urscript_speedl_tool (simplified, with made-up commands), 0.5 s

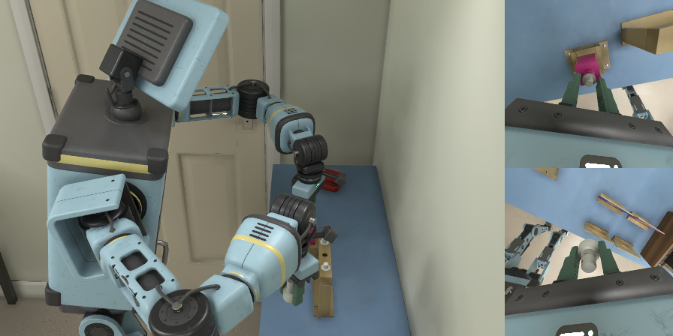R 56 851 812, -1 100 0, 58 0 -81, 32. L 126 946 1197, 0 100 0, -50 -1 -86, 28. Base. Camera 1931, -2 55 83, 100 3 0

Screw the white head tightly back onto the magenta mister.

right: speedl(in_tool([0.030, -0.029, 0.002, 0.00, 0.00, -0.05]), a=5)
right: rq_move(255)
left: speedl(in_tool([0.000, -0.002, -0.037, 0.00, 0.00, 0.00]), a=5)
left: rq_move(190)
set_base([0.000, 0.000, 0.000])
